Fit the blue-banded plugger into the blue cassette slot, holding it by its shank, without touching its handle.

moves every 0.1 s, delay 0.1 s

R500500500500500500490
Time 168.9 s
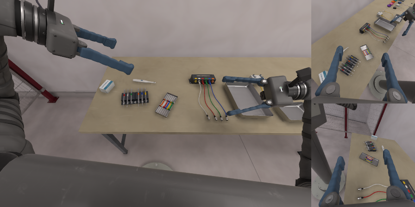C554 R570580318407533516503463593124e632610243 L476547331564560547551512415124e375566302

R496504502498502499500
R490510505496504497479
R481518509492508495500
R474524512489511493490
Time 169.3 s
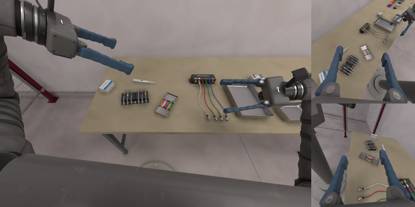C554 R568582319408535517504465594103e632610243 L476547331564560547551512415124e375566302

R470528514487514491500
R470530514487515490489e493506509
R471530514487516489500e493505512
R471529513488516489490
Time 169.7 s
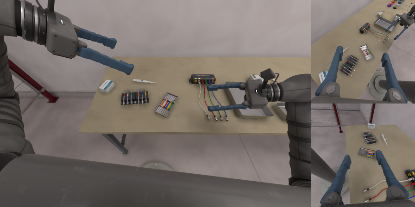C554 R557592325417549526518480596082e629613245 L476547331564560547551512415124e375566302

R472526512489516489500
R472524512489516489490
R473523511490517489500
R473522511490518489489
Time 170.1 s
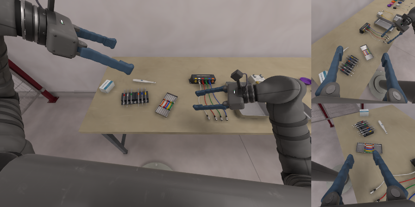C554 R547601329430563532534490594062e628612253 L476547331564560547551512415124e375566302

R472520510491518489500e488498536
R471517511492519490490
R469514512494519490500e484491546
R468512512495520491489e487482551
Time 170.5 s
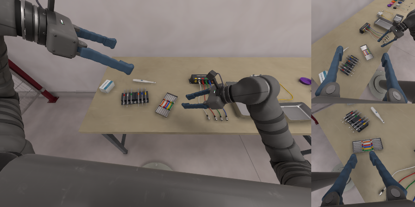C554 R537608332446575539552493585041e623611266 L476547331564560547551512415124e375566302

R467509513496520492500e490472554
R467507513498519494500e497454557
R467506512499518496490e503434560
R467506512500517497500e502417561
